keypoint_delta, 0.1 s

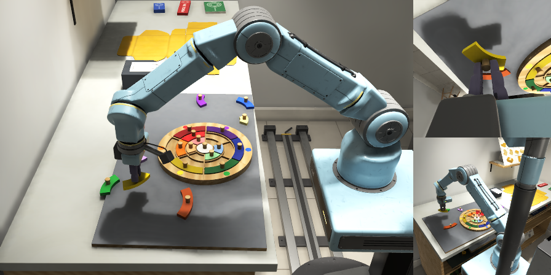R -179 749 874, -1 100 -1, 14 1 99, 13. Base. Camera 859, 0 58 81, 100 0 0

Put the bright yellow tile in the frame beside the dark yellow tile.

R537500543495500516506500487 B500500500
